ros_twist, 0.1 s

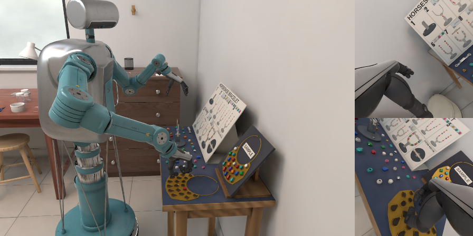R 446 -386 23, 0 -1 -100, 92 39 0, 7, tips 18 31 107, 18 63 108, 6 43 73. L 479 279 159, 0 0 -100, -100 0 0, 96, tips 15 12 123, 21 -106 124, 4 -106 125. Base. Camera 360 -1212 581, 8 93 -36, 100 -8 2

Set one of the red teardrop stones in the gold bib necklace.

right_twist: {linear: {x: -0.044, y: 0.177, z: -0.005}, angular: {x: -0.03, y: 0.00, z: -0.62}}
right_gripper: {position: 0.008}
right_thumb: {thumb_x: 0.000, thumb_y: 0.000, thumb_z: 0.000}
right_index: {index_x: 0.000, index_y: 0.000, index_z: 0.000}
right_middle: {middle_x: 0.000, middle_y: 0.000, middle_z: 0.000}
left_twist: {linear: {x: 0.000, y: 0.000, z: 0.000}, angular: {x: 0.00, y: 0.00, z: 0.00}}
left_gripper: {position: 0.096}
left_thumb: {thumb_x: 0.000, thumb_y: 0.000, thumb_z: 0.000}
left_index: {index_x: 0.000, index_y: 0.000, index_z: 0.000}
left_middle: {middle_x: 0.000, middle_y: 0.000, middle_z: 0.000}
cmd_vel: {linear: {x: 0.000, y: 0.000}, angular: {z: 0.00}}
